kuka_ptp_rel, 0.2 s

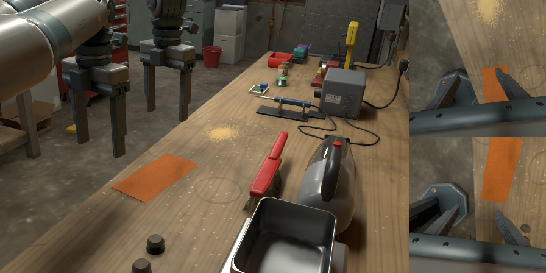R joints 100 -13 -81 92 100 -96 26, 413 223 110, 0 0 -100, 98 -17 0, 90. L joints -16 122 14 121 115 -72 115, 450 443 112, 0 0 -100, 98 -18 0, 89. Torso joints 638. Camera 844 -325 450, -32 85 -43, 93 37 4

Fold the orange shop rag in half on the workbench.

END
